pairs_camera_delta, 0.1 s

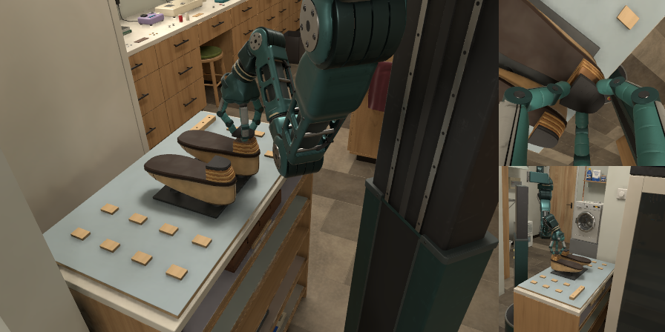R -17 -92 1015, 4 83 56, 93 17 -32, 40, tips 0 -25 151, 26 15 152, -26 15 152. Base. Camera 664, -5 -82 -57

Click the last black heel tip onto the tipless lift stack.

position x=+5 y=-1 z=+1 rotation rx=+0.0 ry=+0.2 rz=-0.3 grip=-15 thumb thumb_x=+0 thumb_y=+27 thumb_z=-13 index index_x=-39 index_y=-19 index_z=-26 middle middle_x=+39 middle_y=-19 middle_z=-26 | base forward=+0 left=+0 turn_left=+0.0
